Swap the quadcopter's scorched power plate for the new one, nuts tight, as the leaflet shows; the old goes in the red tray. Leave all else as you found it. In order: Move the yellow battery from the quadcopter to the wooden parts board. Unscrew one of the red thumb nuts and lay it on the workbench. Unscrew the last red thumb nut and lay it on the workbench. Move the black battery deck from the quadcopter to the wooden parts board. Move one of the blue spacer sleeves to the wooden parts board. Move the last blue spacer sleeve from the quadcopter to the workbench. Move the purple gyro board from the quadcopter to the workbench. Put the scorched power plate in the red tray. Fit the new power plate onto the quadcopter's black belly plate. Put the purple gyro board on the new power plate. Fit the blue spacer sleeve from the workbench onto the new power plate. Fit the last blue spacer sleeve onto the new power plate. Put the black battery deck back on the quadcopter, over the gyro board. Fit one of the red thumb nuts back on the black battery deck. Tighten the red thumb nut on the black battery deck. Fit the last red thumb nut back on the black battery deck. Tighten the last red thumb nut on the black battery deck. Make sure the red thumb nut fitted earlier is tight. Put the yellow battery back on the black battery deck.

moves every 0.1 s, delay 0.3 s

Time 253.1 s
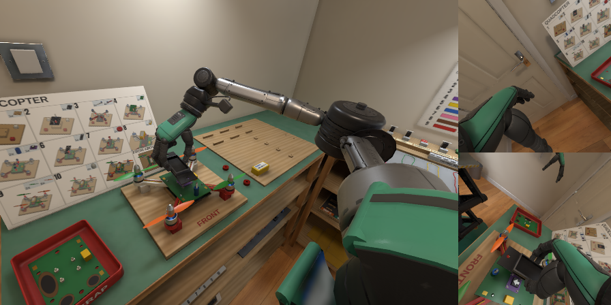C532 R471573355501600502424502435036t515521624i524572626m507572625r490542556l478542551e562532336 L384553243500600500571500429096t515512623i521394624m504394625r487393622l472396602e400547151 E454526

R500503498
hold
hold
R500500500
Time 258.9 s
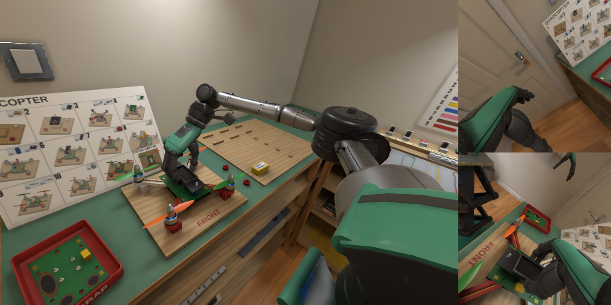C532 R476583360503600501428503431039t515519624i524573626m506573626r490543556l478542551e560535336 L384553243500600500571500429096t515512623i521394624m504394625r487393622l472396602e400547151 E454526

Rt500491500i500509500m500509500r501497504
Rr500498507l501498506
Rr500499505l501499504
Rr500499503l500500503
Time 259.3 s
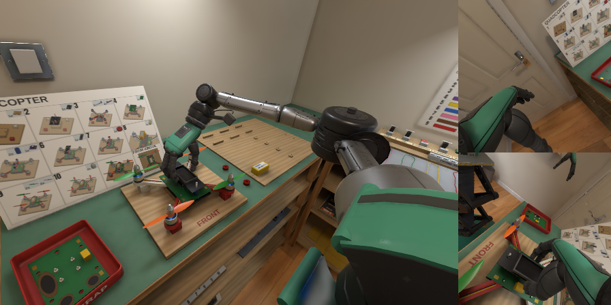C532 R476584360504600501428503431050t515514624i524579626m507579626r490542558l478541552e560535336 L384553243500600500571500429096t515512623i521394624m504394625r487393622l472396602e400547151 E454526

Rr500500502l500500502
Rr500500502
R500499499r500500502
R500495500r500500502l501500501
R500488500
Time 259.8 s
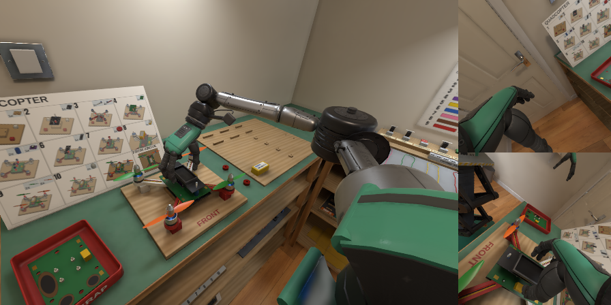C532 R476584360504600501428503431060t515509624i524584626m507584626r490540564l478540558e560535336 L384553243500600500571500429096t515512623i521394624m504394625r487393622l472396602e400547151 E454526

R503482503500504500500
R507478508500510500500l500499501
R513482516500517501500
R518492522500525501500
